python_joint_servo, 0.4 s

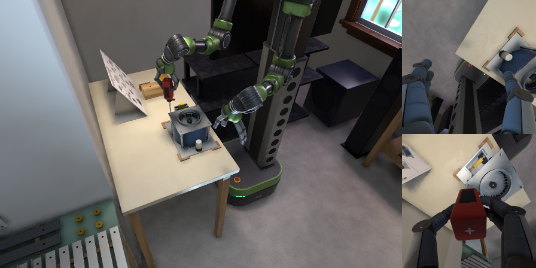R joints -30 20 92 -36 -94 -120, 561 -9 1100, -1 2 -100, -79 61 2, 35, tips 0 -26 144, 12 26 146, -12 26 146. L joints 33 -6 114 42 -105 100, 401 342 1040, 0 -1 -100, 50 -86 1, 126, tips 0 75 146, 12 -74 146, -12 -74 147. Torso joints 823. Base. Camera 857 1047 1867, -29 -64 -71, -91 41 1
right.servo_j([-0.531, 0.348, 1.613, -0.620, -1.644, -2.103])
right.gripper.move(0.035)
right.move_thumb(0.000, -0.026, 0.144)
right.move_index(0.012, 0.026, 0.146)
right.move_middle(-0.012, 0.026, 0.146)
left.servo_j([0.572, -0.099, 1.989, 0.735, -1.838, 1.748])
left.gripper.move(0.126)
left.move_thumb(0.000, 0.075, 0.146)
left.move_index(0.012, -0.074, 0.146)
left.move_middle(-0.012, -0.074, 0.147)
torso.move(0.823)
base.move(0.000, 0.000, 0.000)

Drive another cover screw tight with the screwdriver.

right.servo_j([-0.523, 0.333, 1.645, -0.580, -1.613, -2.189])
right.gripper.move(0.020)
right.move_thumb(0.000, 0.006, 0.131)
right.move_index(0.012, -0.002, 0.136)
right.move_middle(-0.012, -0.002, 0.136)
left.servo_j([0.572, -0.100, 1.990, 0.735, -1.839, 1.749])
